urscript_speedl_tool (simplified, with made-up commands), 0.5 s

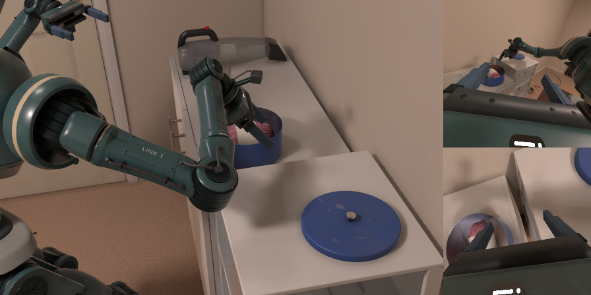R 60 738 1149, 62 79 4, 9 -1 -100, 104. L -383 550 1400, 78 7 -63, -63 6 -77, 110. Camera 888, -3 56 83, 100 6 0

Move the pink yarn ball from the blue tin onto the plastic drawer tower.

right: speedl(in_tool([-0.092, -0.206, -0.020, 0.07, -0.01, -0.08]), a=5)
right: rq_move(0)
left: speedl(in_tool([0.000, 0.000, 0.000, 0.00, 0.00, 0.00]), a=5)
left: rq_move(0)
